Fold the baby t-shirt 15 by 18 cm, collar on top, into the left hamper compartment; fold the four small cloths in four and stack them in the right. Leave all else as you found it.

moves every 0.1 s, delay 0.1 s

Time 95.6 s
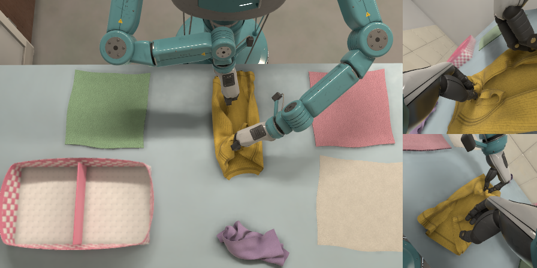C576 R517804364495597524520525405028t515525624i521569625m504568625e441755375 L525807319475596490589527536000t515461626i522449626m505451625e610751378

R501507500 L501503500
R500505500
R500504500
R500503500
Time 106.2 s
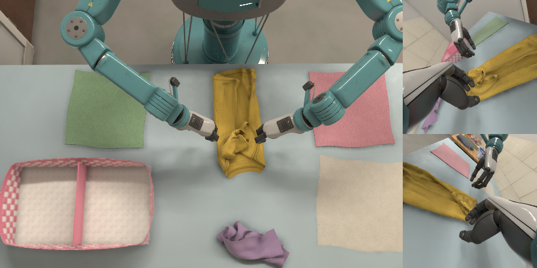C576 R497793327499600501593501462028t515525624i521568625m504569626e419739379 L546791324493600498594507533026t515474624i521433625m504433625e623736381

R505501518502511503500 L497501521503489496500
R506501521503512503500 L497501525504487496500
R507501525504514503500 L496501528505485496500
R507501527504515504500 L495502530505484495500
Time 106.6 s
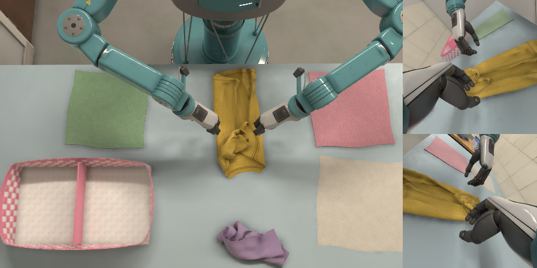C576 R499794334496600504587505450028t515525624i521568625m504569626e418737380 L545792332498600502588501547027t515474624i521432625m504432625e626733383

R508502529504516504500 L495503532505483494500
R509502530504517504500 L495503535506483494500
R509502531504517504500 L495503535506483495500
R509502531504517504500 L494504535505483495500e494500495
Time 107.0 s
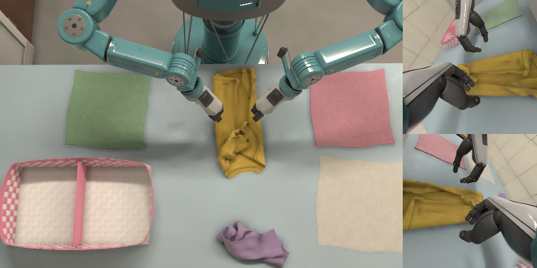C576 R502794348492599512570514430028t515525624i521568625m504569626e419738379 L544793349505599511572489569027t515474624i521432625m504432625e627733383

R509503530504516504500 L494504534505483495500
R508504529503515504500 L495503532504484495500
R508504527503513504500e516503492 L495504531504486495500
R508503525503511503500 L495505529503488496500
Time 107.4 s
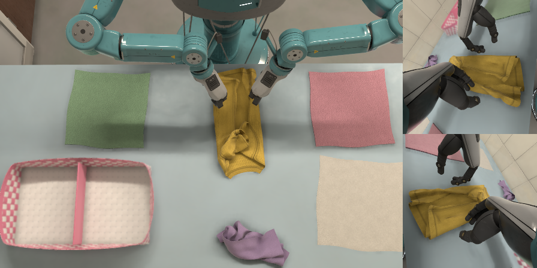C576 R505795359490598518553520418028t515525624i521568625m504569626e424740377 L542794361508598517555481581027t515474624i521432625m504432625e624733381

R507503522502509502500 L495505525503490497500
R507504520501507501500 L495505522502492498500
R507507518499505500500 L495507519499495500500
R506510516498504500500 L495510517497497501500
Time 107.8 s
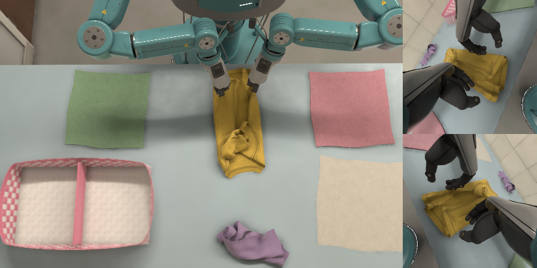C576 R509797370490597521540524411028t515525624i521568625m504569626e431744374 L540797374510597522540476589027t515474624i521432625m504432625e618738378

R505511513496503499500 L495512514496498501500
R504512510495502498500 L496512511496498502500
R502511506494500497500 L498511508495499503500e498510503
R501510504494500497500 L499510504494500503500
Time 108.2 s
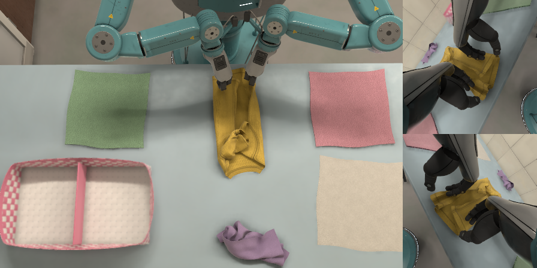C576 R511801374493598517536518409028t515525624i521568625m504569626e433748375 L538801379507598517537481591027t515474624i521432625m504432625e616743378

R500509502493500497500 L499509503493500503500
R499509503493500497500 L500509503492500503500
R499508502493500497500 L500508502492500503500
R499507502493500497500 L500506502493500502500
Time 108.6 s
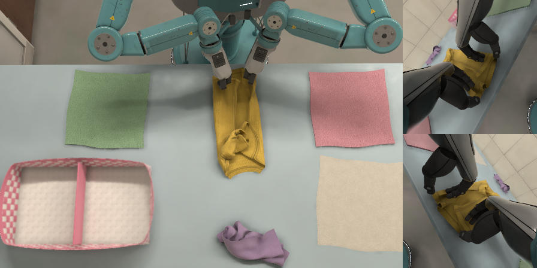C576 R511806376498600506537506407028t515525624i521568625m504569626e432753378 L537805380502600506538494592027t515474624i521432625m504432625e617748381

R500505501495500498500e500503501 L500504502495500502500
R500503501497500499500 L500503501497500502500
hold
R500500500499500500500 L500501500
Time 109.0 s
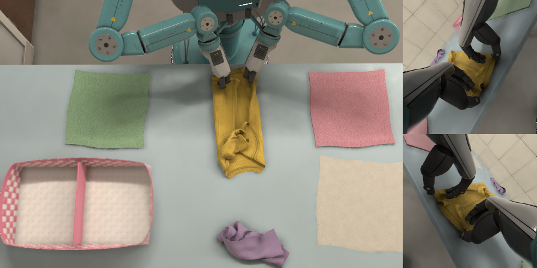C576 R511808376500600499537499407028t515525624i521568625m504569626e432754378 L537807380499600499538501593027t515474624i521432625m504432625e617751382

R500500500
hold
hold
hold
hold
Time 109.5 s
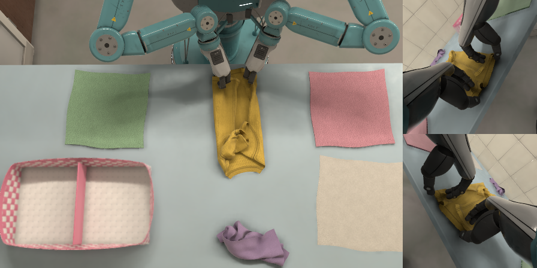C576 R511808376500600498537498407028t515525624i521568625m504569626e432754378 L537807380499600499538501593027t515474624i521432625m504432625e617751382

R500501500 L500501500
R500502500 L500502500
R500502500 L500503500
L500503500
R500502500 L500503500
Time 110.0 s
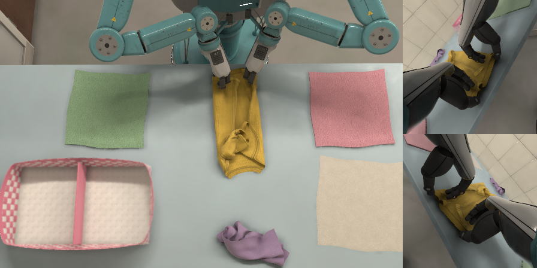C576 R511808376500600498537498407028t515525624i521568625m504568626e432754378 L537808380499600499538501593027t515474624i521432625m504432625e617751382

L500502500
L500503500m500500501
R500502500
L501502501500500499500m500499501
